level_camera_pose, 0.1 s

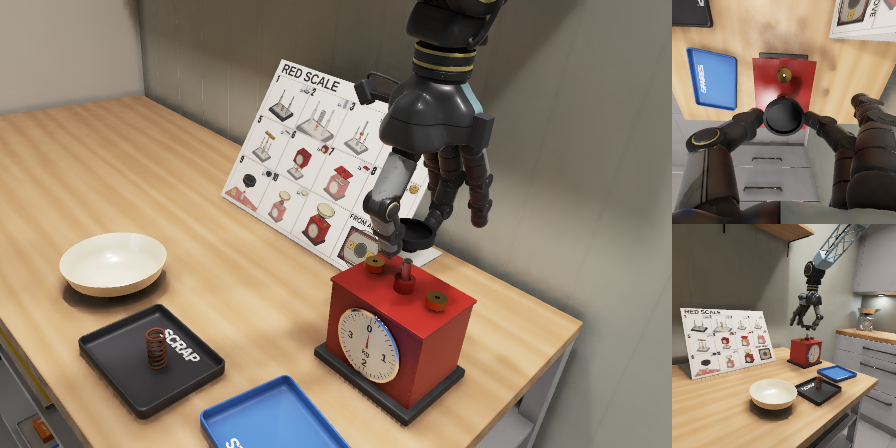R 118 299 542, 1 100 1, 70 -2 71, 50, tips 0 -38 176, 30 96 176, 0 36 178, -30 98 176. Camera 514, 5 49 87, 100 -9 0
R529575386501600501570498571050t500500500i500500500m500500500r500500500

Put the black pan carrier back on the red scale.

R529575385501600501571498571036t500510498m500484497
